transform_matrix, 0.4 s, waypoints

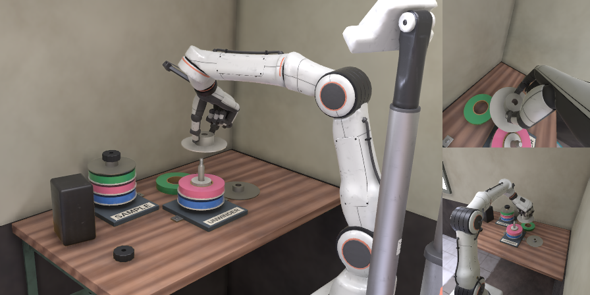R 667 -61 207, 25 2 -97, 11 -99 1, 32, tips 21 30 177, 22 103 178, 9 64 89, -14 60 80, -31 59 72. Base. Camera -502 1082 757, 65 -68 -34, -71 -70 2
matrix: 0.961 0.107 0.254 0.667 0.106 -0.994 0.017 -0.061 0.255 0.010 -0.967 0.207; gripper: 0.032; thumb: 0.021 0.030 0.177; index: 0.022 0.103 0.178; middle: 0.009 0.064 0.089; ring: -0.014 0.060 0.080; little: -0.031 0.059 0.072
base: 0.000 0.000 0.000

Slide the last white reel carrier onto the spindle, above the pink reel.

matrix: 0.966 0.082 0.244 0.610 0.082 -0.997 0.012 0.002 0.244 0.008 -0.970 0.225; gripper: 0.017; thumb: 0.022 0.048 0.173; index: 0.023 0.085 0.175; ring: -0.015 0.060 0.080
